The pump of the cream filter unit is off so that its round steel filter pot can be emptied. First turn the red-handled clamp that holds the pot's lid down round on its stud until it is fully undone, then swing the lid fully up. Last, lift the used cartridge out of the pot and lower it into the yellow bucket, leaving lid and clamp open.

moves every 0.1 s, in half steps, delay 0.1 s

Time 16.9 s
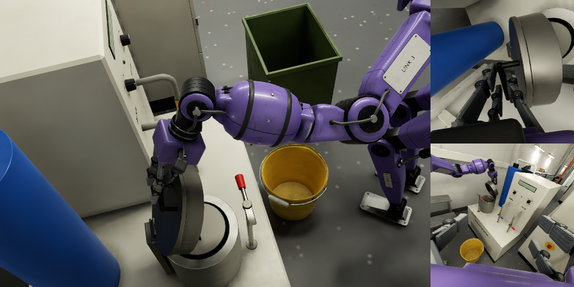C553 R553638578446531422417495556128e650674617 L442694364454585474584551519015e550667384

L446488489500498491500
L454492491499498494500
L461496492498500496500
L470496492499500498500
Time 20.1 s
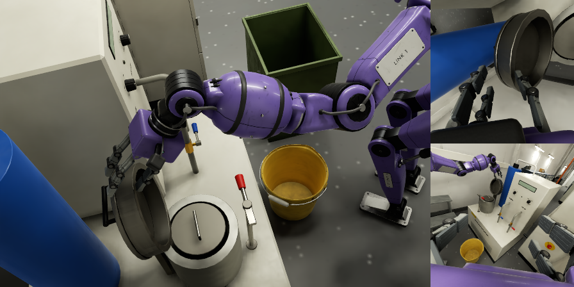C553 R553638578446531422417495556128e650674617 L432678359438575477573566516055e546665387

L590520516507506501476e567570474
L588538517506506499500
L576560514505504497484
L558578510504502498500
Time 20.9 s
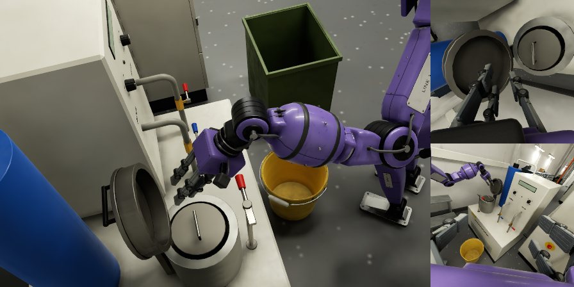C553 R553638578446531422417495556128e650674617 L459703366436576485574565517030e574693383

L531592505502500499500e548544517
L524592504e541540520
L514588502e530534521
L495578498e508522521
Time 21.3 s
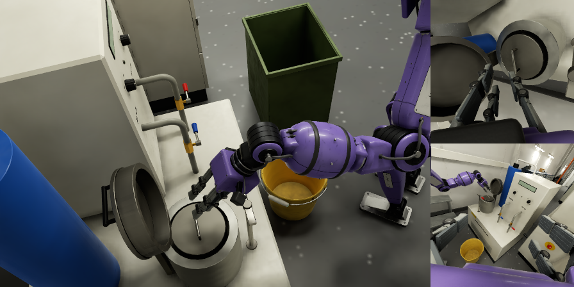C553 R553638578446531422417495556128e649674617 L466723367437576485574565517030e584704387

L476566496e487510520
L469552495e478504515
L473540495e477502513
L479528494
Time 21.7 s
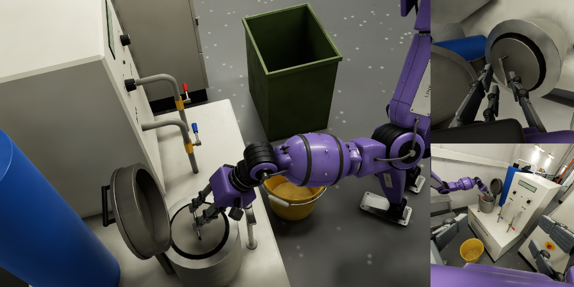C553 R553638578446531422417495556128e650674617 L462739366437576486574565517030e582707391

L485518496498500501470
L495512498
L500506500500500500500
hold
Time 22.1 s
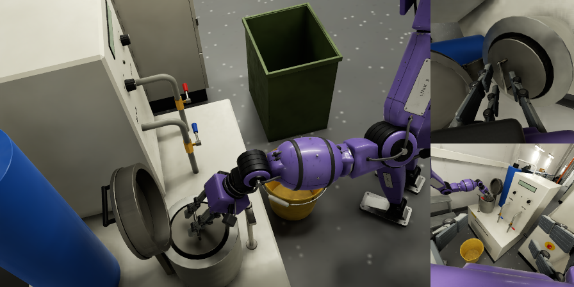C553 R553638578446531422417495556128e650674617 L459743365437576485574565517030e579707393

hold
hold
hold
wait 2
L507488501501500502500
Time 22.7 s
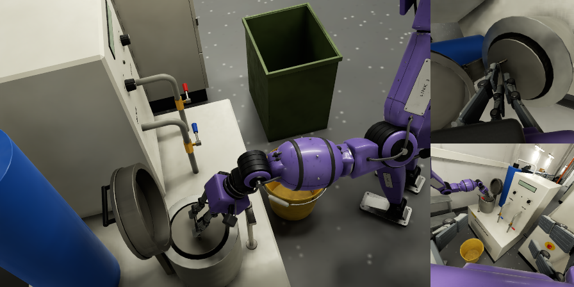C553 R553638578446531422417495556128e650674617 L459744365437576486574565517007e580707393

L512476501500500504500
L514452502499500507500
L512428506498500510500
L516408506498500510500e514496489
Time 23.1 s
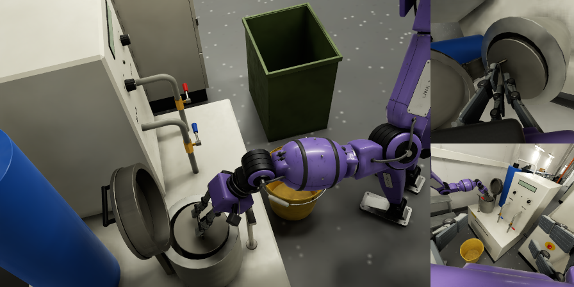C553 R552638578446531422417495556128e649674617 L461741365436575485573566517007e583707392

L515408504499500507500e509492487
L511402504
L510396502499500503500
L510386502
